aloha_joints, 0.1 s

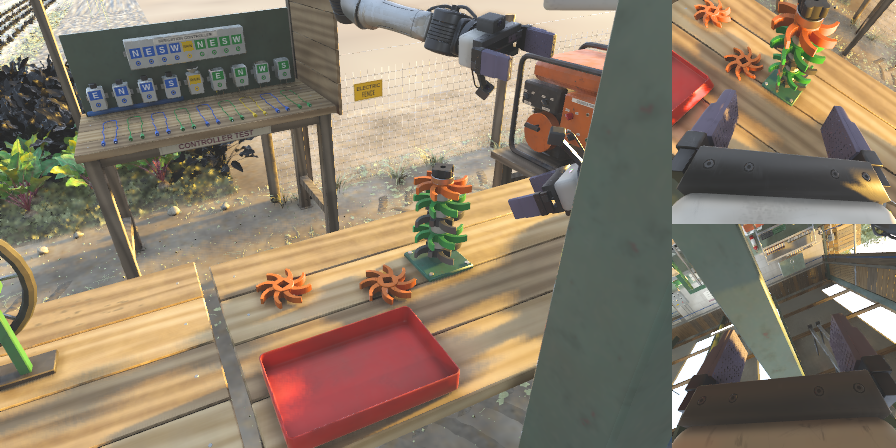R joints 56 63 -80 128 -41 -3 116, 449 -124 1302, 46 88 -10, -86 47 16, 94. L joints 54 20 -93 81 121 -33 102, 443 -85 1050, -17 -85 -50, -98 20 0, 94. Torso joints 614. Base. Camera 1286 -17 1491, -74 -43 -52, -46 88 -7
[0.940, 0.346, -1.617, 1.413, 2.107, -0.571, 1.783, 1.00, 0.982, 1.106, -1.388, 2.237, -0.708, -0.046, 2.031, 1.00, 0.614, 0.000, 0.000, 0.000]

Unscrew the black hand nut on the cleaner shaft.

[0.939, 0.345, -1.617, 1.412, 2.107, -0.571, 1.782, 1.00, 1.068, 1.093, -1.510, 2.230, -0.860, 0.141, 2.090, 1.00, 0.614, 0.000, 0.000, 0.000]
